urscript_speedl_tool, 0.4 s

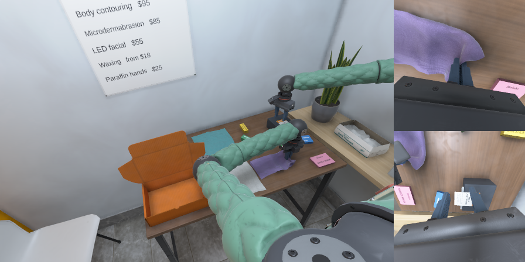R 409 684 886, 0 100 0, -54 0 84, 43. L 409 824 698, -2 100 -1, 96 2 27, 3. Base. Camera 856, -7 64 77, 99 12 0

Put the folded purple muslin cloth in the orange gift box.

speedl(in_tool([0.001, -0.001, -0.001, 0.00, 0.00, 0.00]), a=5) # right
rq_move(156) # right
speedl(in_tool([0.000, -0.034, -0.106, -0.04, -0.01, 0.02]), a=5) # left
rq_move(255) # left
set_base([0.000, 0.000, 0.000])
